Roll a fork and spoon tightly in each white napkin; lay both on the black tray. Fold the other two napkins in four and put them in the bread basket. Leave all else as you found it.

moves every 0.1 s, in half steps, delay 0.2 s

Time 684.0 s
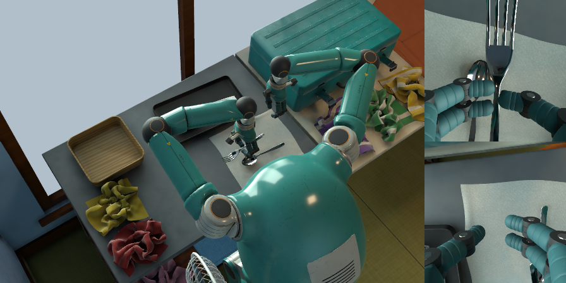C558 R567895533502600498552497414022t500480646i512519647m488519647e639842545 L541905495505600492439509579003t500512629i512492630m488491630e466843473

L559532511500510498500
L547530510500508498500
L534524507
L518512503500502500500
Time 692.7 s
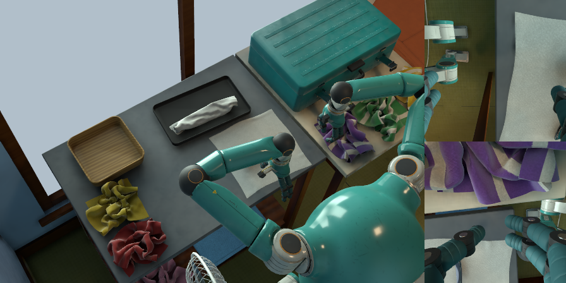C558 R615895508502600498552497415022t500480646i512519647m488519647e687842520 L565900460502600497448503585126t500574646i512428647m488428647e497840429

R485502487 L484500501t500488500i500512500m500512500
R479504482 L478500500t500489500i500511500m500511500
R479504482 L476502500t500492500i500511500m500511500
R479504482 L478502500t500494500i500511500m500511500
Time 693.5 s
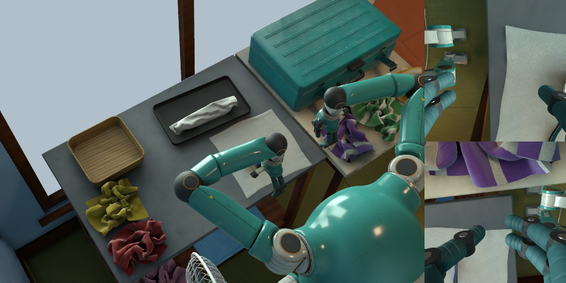C558 R609896503502600498552497415022t500480646i512519647m488519647e679844522 L558900460502600497448503585091t500557646i512449647m488449647e493840424

R483504485 L482502501t500491500i500512500m500512500
R485504487 L482502501t500491500i500512500m500512500
R485506489 L484502499t500491500i500512500m500512500
R487506489 L486504499t500492500i500512500m500512500
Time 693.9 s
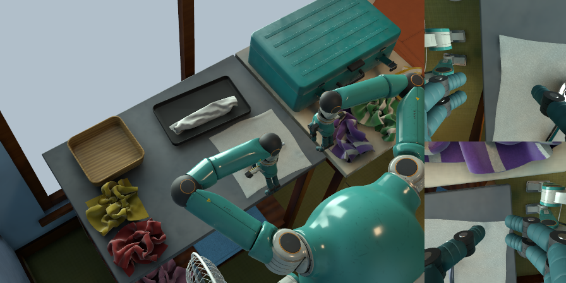C558 R605897499502600498552497415022t500480646i512519647m488519647e674845523 L554900461502600497448503585070t500549646i512462647m488461647e491841421

R487506487 L486504501t500489500i500513500m500513500
R489506489 L488504501t500488500i500506500m500506500
R491506491 L490504499t500488500i500506500m500506500
R493506491 L490504499t500488500
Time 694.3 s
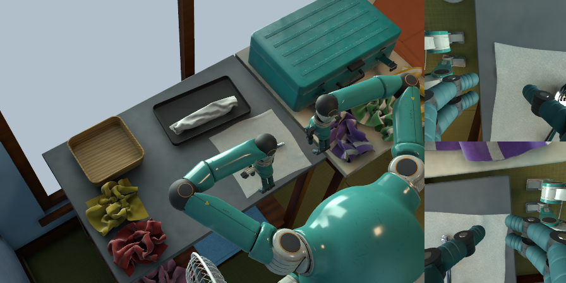C558 R602898497502600498552497414022t500480646i512519647m488519647e670846524 L551901461502600497448503585046t500538646i512475647m488475647e489841418

R493506491 L492504499t500498499i500503499m500503499
R492506493 L492504497t500496499i500505499m500505499
R494506494 L494504498t500495500i500501500m500501500
R494508494 L494504498t500495500i500502500m500502500
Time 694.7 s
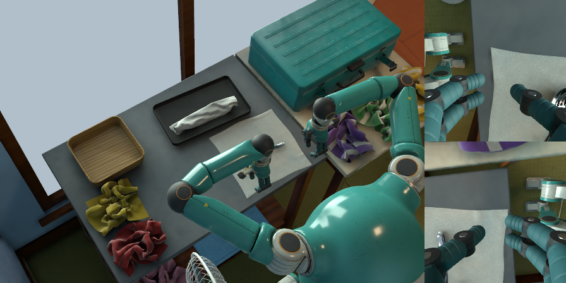C558 R600899495502600498552497415022t500480646i512519647m488519647e667847525 L549902460502600497448503585027t500525646i512481647m488480647e488842417

R494508494 L496504500t500493499i500503499m500503499
R496508494 L496506500t500500501i500499500m500499500
R496508496 L494506500t500499500i500498500
R496508496 L494506498
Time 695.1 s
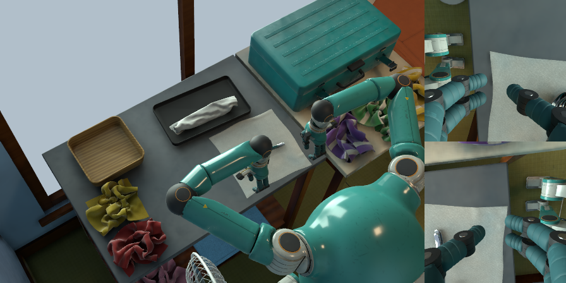C558 R599901494502600498552497415022t500480646i512519647m488519647e665848525 L548903460502600497448503585021t500521645i512483646m488483646e488842415

R494508496 L494506498
R496510496 L496506500
R496510496 L496508500
R498510494 L496508500
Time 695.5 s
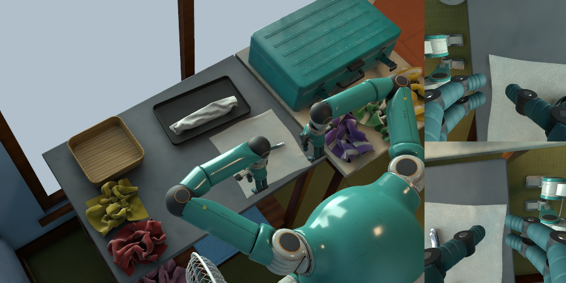C558 R598902492502600498552497415022t500480646i512519647m488519647e664849525 L547904460502600497448503585021t500520645i512482646m488482646e487843414

R498510496 L496508498
R498510496 L498508498
R496510498 L498508500
R498512498 L498510500
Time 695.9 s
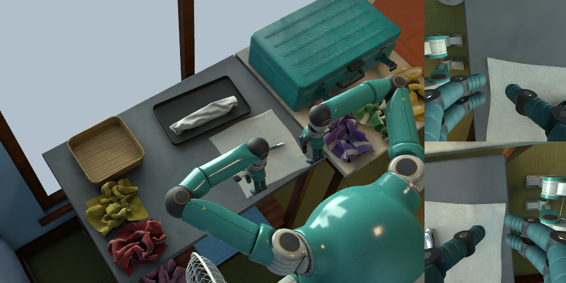C558 R597905491502600498552497415022t500480646i512519647m488519647e663851525 L546906460502600497448503585021t500520645i512481646m488482646e487844414

R500512498e500500500 L498510500
R500512498 L498508500
R498510498 L498508500
R500508498 L500506500
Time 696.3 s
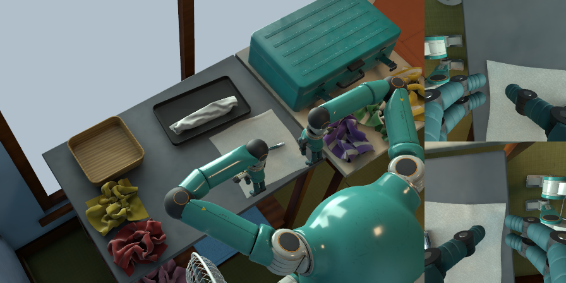C558 R597907491502600498552497415022t500480646i512519647m488519647e662852525 L545908459502600497448503585021t500520645i512481646m488482646e487845413

hold
hold
hold
R500506500 L500508500
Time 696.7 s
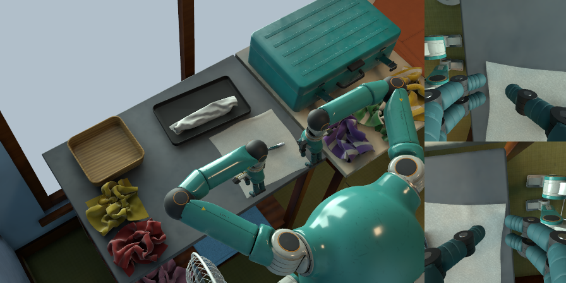C558 R597909491502600498552497415022t500480646i512519647m488519647e662852525 L545909459502600497448503585021t500520645i512481646m488482646e486846413

R502512502 L498514500
R502516502 L498516500
R502516502 L500516502
R502516500 L500516502
R502516500 L500516502
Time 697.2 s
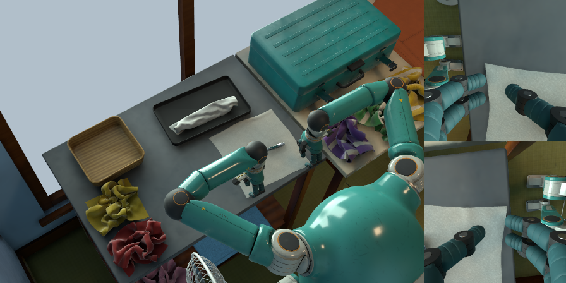C558 R597911491502600498552497415022t500480646i512519647m488519647e662853525 L545911459502600497448503585021t500520645i512481646m488482646e486847413

R502516500 L498516500500502502500
R502514502 L498514500
R500510500 L500508500
R500504500
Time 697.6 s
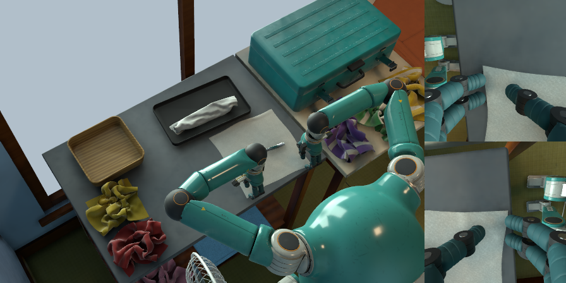C558 R598914491502600498552497415022t500480646i512519647m488519647e663855525 L545915460501600497448503586021t500520645i512481646m488482646e486849414

hold
L500500500
hold
R500502500 L500502500
R500504500 L500504500
R500506500 L500506500
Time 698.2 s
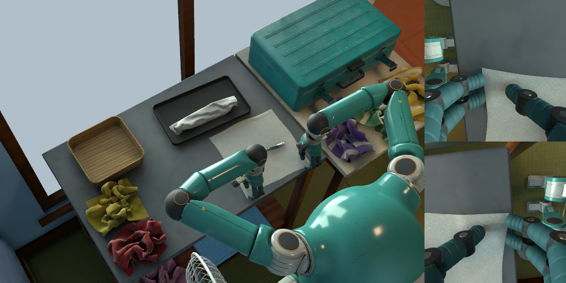C558 R598916491502600498552497415022t500480646i512519647m488519647e663856525 L545916460501600497449503586021t500520645i512481646m488482646e487849414

R500506500 L500506500
L500506500
R500506498498500500500t500499500 Lt500501501
hold
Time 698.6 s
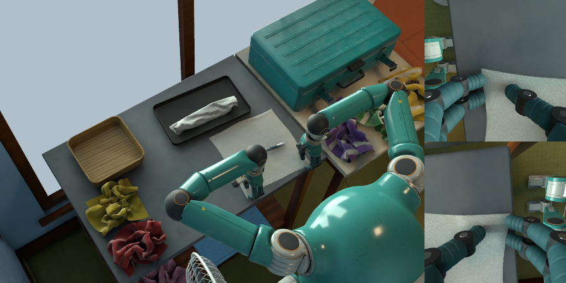C558 R598916491501600498552498415021t500481645i512519647m488519647e663856525 L545916460501600498449502586020t500519645i512481646m488482646e487850414

hold
Rt500504500i500495500m500495500 Lt500497501i500504500m500505500
R500504500
Rm500495500 Lt500496500i500504500
Rt500503501i500495500m500495500 Lt500495500i500504500m500505500
R502506498t500503501i500495500m500495500 L500504496t500495500i500504500m500505500
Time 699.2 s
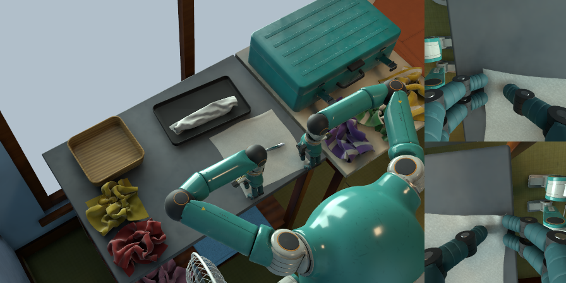C558 R597916491501600498552497415015t500483645i512515647m488515647e663857525 L545916460501600498449502586015t500517645i512484646m488485646e487850414

Rt500504501i500495500m500495500 Li500504500
R502506498t500504500i500495500m500495500 L500504498t500496500i500505500m500505500
Rt500505500i500495500m500495500 Lt500496500i500505500m500505500
Rt500505500i500495500m500495500 L500506498t500496500i500505500m500505500
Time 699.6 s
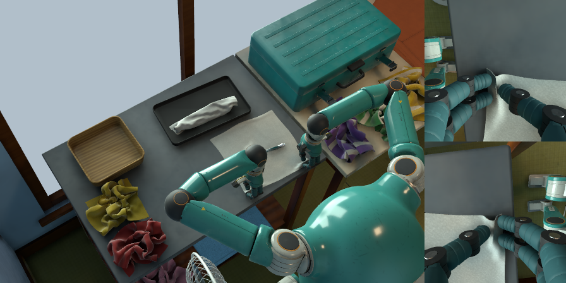C558 R597916491501600498552498415006t500487645i512510647m488510647e663856525 L545916460501600498449502586006t500512645i512488646m488490647e487850414

R502504498i500495500m500494500 Lt500496500i500505500m500505500
Rt500504501i500495500m500494500 Lt500496501i500505500m500505500
R500506500t500504501i500494500 Li500505500m500505500
Rt500501500i500498499m500498499 L500504500t500501500i500506500m500506500
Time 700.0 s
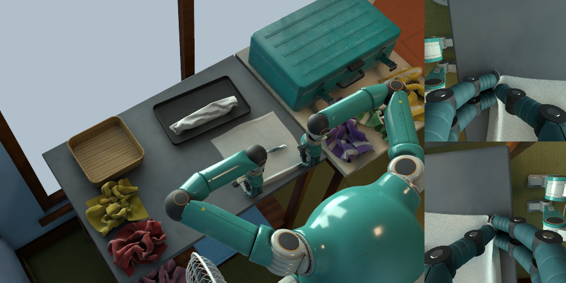C558 R598916491501600497552497415000t500491645i512505647m488505647e663857525 L545916460501600498449502586000t500508645i512493647m488494647e487850414

R500506500t500511494i500490495m500489495 Lt500494497i500505497m500506497
Rt500521488i500482490m500481490 Lt500483492i500513494m500514493
Rt500527483i500477487m500476487 Lt500474485i500519489m500520488
R502504500t500527484 Lt500472484i500521489m500522488
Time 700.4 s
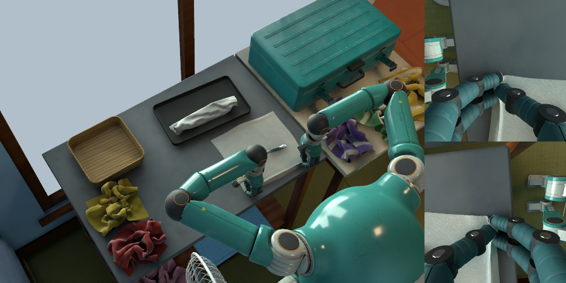C558 R598916491501600497552497415000t500492646i512504647m488503647e663856525 L545916460501600498449503586000t500508646i512496647m488496648e487850414

Ri500478488
Lt500474484i500520489m500522488
hold
R502506500
L498506498
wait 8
R502500502 L498500498
R502494502 L498494498
R502490502 L498488500500498500500
R500486502 L498486500
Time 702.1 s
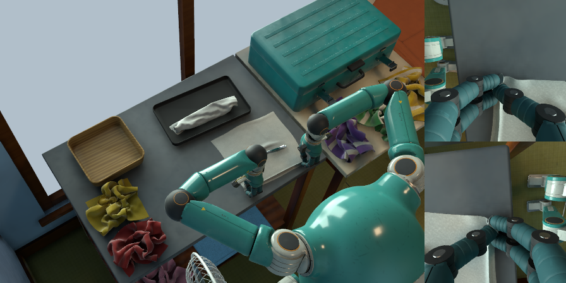C558 R598916491501600497552497415000t500493645i512503647m488502647e663857525 L545916460501600498449503586000t500506645i512497647m488496647e487850414

R500484502 L498484500
R500484504 L498484500498500498500
R500484506498502498500 L498482502496500498500
R497484508494502496500 L496482506494500496500
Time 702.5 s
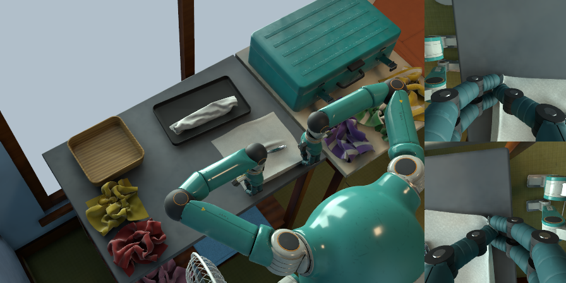C558 R597913491501600497552497415000t500493645i512503647m488502647e663855525 L545913460501600498448503585000t500506645i512497647m488496647e486848414

R495482512492500495500 L493482508492500495500
R493482512492500495500 L491482511492500497500
R493482515494500496500 L491478513492500497500
R493482515494500496500 L491478513492500495500
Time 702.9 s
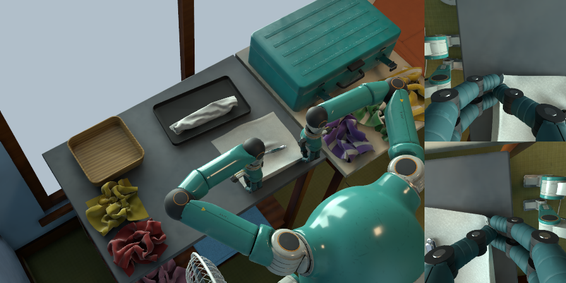C558 R597910493503600494552493415000t500493645i512503647m488502647e663853525 L544909461504600494448507585000t500506645i512497647m488496647e487847414

R495488510496500496500 L493488508
R498496504
L498500500
hold
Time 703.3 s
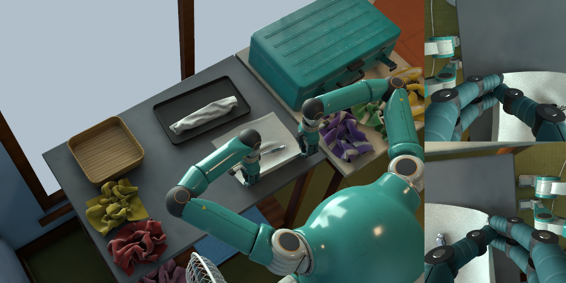C558 R595906495506599490551488415000t500493645i512503647m488502647e661852525 L543906463507599490448512585000t500506645i512497647m488496647e487846415

hold
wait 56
R497494508496500498500 L496492506496500498500
R491488515494500498500 L491486513494500498500
R488486519494500498500 L488484519492500497500
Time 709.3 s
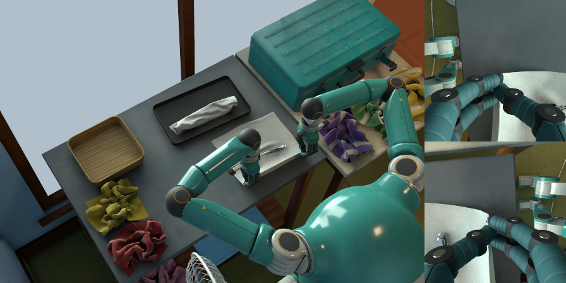C558 R595906495507599490551488415000t500493645i512503647m488502647e661852525 L543906463507599490448512585000t500506645i512497647m488496647e487846415

R488488519494500496500 L488486519492500497500
R488490519492500495500 L488490519494500496500
R486494521492500495500 L486494519494500496500
R486498521494500496500 L486496521492500495500
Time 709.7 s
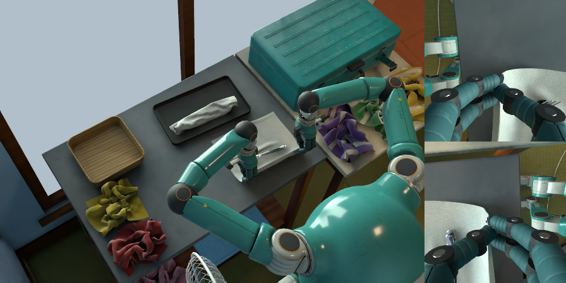C558 R593903499509599485551483416000t500493645i512503647m488501647e659852525 L541902467509598485449518584000t500506645i512497647m488496647e488845418

R486500521492500495500 L486498523492500495500
R486500523492500495500 L484500523492500495500
R486500525492500495500 L484500523492500495500
R486500525492500495500 L484500525492500497500
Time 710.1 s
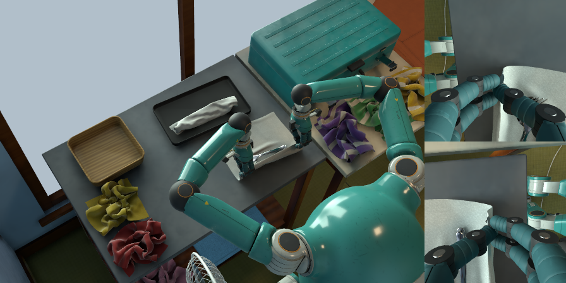C558 R590903503512597479550476417000t500493645i512503647m488501647e656853525 L538901471513597480449524583000t500506645i512497647m488496647e490846420

R486502523492500495500 L486500525492500497500
R486504523494500496500e478498498 L486502523492500495500
R488506523494500496500e478498498 L486506521492500495500
R486510521494500496500 L486510521494500498500
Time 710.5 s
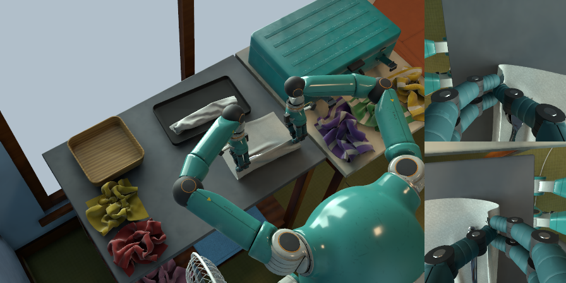C558 R588903507515595474550470418000t500493645i512503647m488501647e652854525 L535901476515596475450530582000t500506645i512497647m488496647e492847425

R486514521494500496500 L486514523494500498500
R488516521494500498500 L486516521494500496500
R490518519494500498500 L486518519494500496500
R491520517494500496500 L489520517494500498500
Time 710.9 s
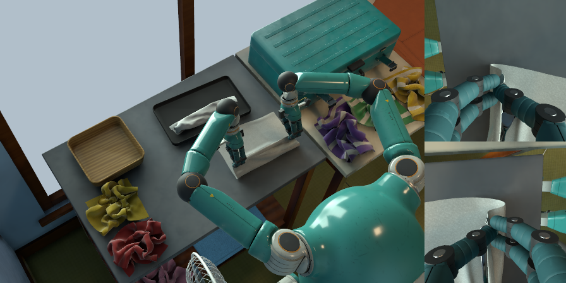C558 R584905512519593469548464420000t500493645i512503647m488501647e647854524 L532903481518593469451536580000t500506645i512497647m488496647e495849429

R491522517 L489524517494500498500
R491522515498500498500 L489524515
R493520513496500498500 L491522513498500500500
R495518510 L495520510498500500500
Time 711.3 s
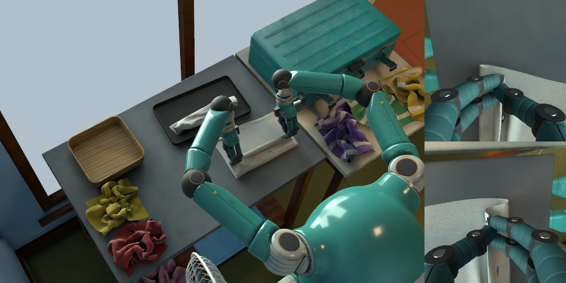C558 R582909516521591465547459422000t500493645i512503647m488501647e643857523 L530908485521591465453541578000t500506645i512497647m488496647e498852433

R498518506 L496520506
R500514504 L496518504
R500512502 L498514502
L498508502
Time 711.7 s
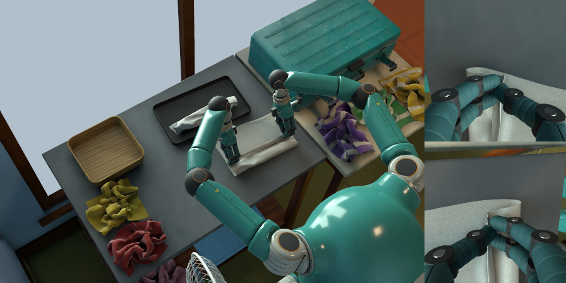C558 R581913518522590463547457423000t500493645i512503647m488501647e640859523 L529912487522590463453543577000t500506645i512497647m488496647e500855435

R500504500
hold
R500500500
hold
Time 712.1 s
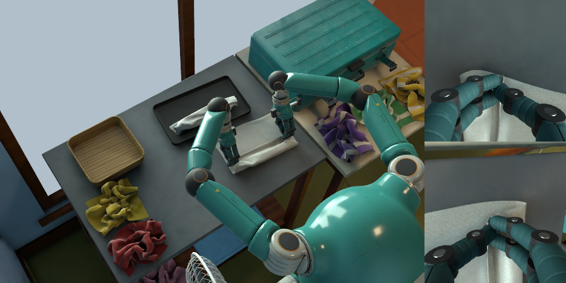C558 R581914519522591464547457423000t500493645i512503647m488501647e640860523 L528914488522591464453542577000t500506645i512497647m488496647e501856436

hold
hold
hold
hold
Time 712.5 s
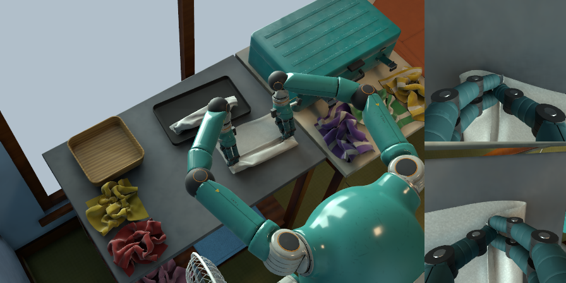C558 R581914519522591464547458423000t500493645i512503647m488501647e640860523 L528914488522591464453542577000t500506645i512497647m488496647e501856436

hold
hold
hold
hold
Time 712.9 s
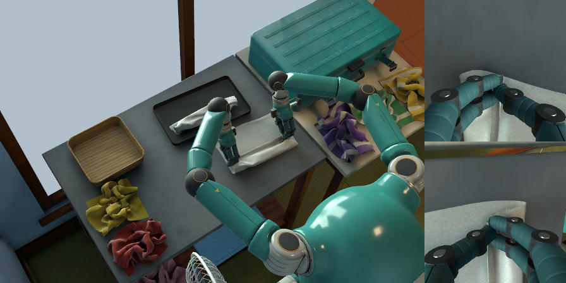C558 R581914519522591464547458423000t500493645i512503647m488501647e640860523 L528914488522591464453542577000t500506645i512497647m488496647e500856436

hold
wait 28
R498500504 L498502502
R496500506 L498502506
R495502508 L498502506
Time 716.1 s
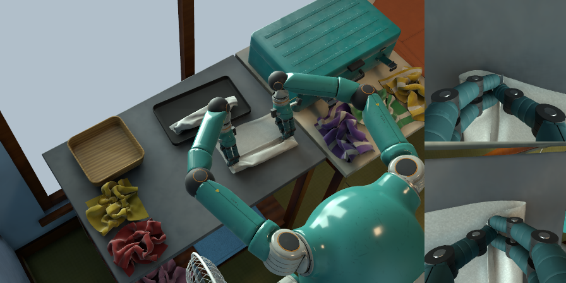C558 R581914519522591464547458423000t500493645i512503647m488501647e640860523 L528914488522591464453542577000t500506645i512497647m488496647e500856436

R495502508 L498502506
R496500506 L495502508
R498500506 L495502508
hold
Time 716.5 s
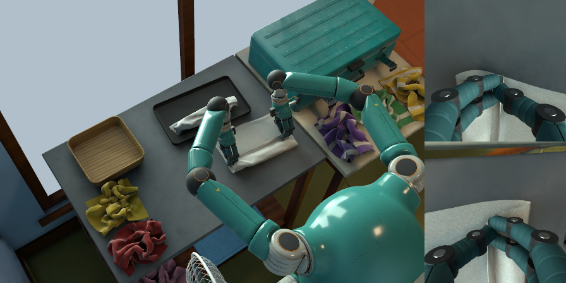C558 R580915520522591464547457423000t500493645i512503647m488501647e638860522 L528914489522591464453542577000t500506645i512497647m488496647e501856437

R500500502
hold
hold
hold
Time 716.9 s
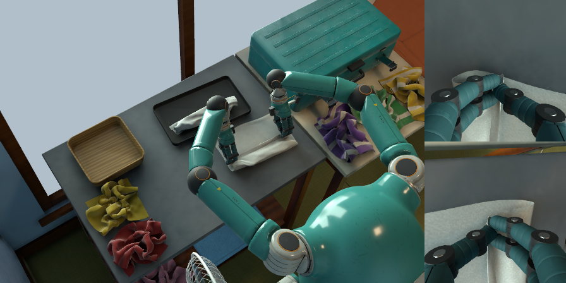C558 R579915521522591464547458423000t500493645i512503647m488501647e638860522 L527915490522591464453542577000t500506645i512497647m488496647e502856437

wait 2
R498500500t500521488i500484491m500484491 L500498500t500479488i500515492m500517491
R498498500502500500500t500505495i500499496m500499496 Lt500495495i500501497m500502496
Rt500490500i500513500m500514500 L498496500t500510499i500488499m500488499
R500496500t500486501i500516500m500517500 L498496500500502498500t500514500i500484500m500485499
R500494500t500484502i500517501m500518501 L500496500t500516502i500483501m500484501
R498492500502500498500t500492501i500509501m500510500 L502494500t500509501i500491501m500491501
